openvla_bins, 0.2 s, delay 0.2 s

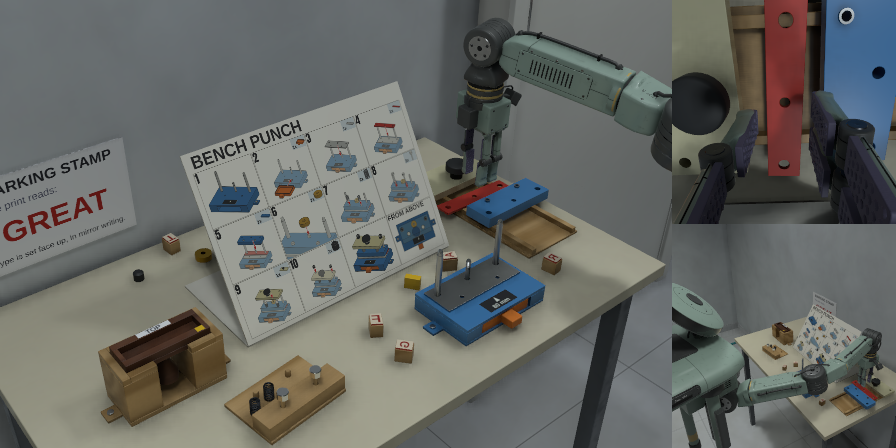R 261 -102 1557, 1 83 55, 58 45 -68, 36. Base. Camera 1657, -1 -83 -55

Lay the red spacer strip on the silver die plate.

128 136 133 128 128 128 76 128 128 128
